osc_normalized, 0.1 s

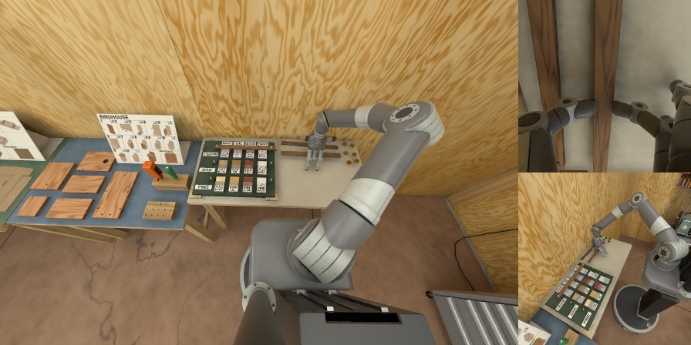R 634 -149 24, 0 0 -100, -100 5 0, 19, tips 0 -24 158, 30 101 174, 0 19 160, -30 102 173. Base. Camera 7 157 879, 50 1 -87, 1 -100 0

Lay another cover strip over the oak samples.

[0.003, 0.001, 0.052, 0.000, 0.000, 0.000, 0.94, 0.000, 0.000, 0.000, 0.000, 0.000, 0.000, 0.000, 0.000, 0.000, 0.000, -0.010, 0.005, 0.000, 0.000, 0.000]
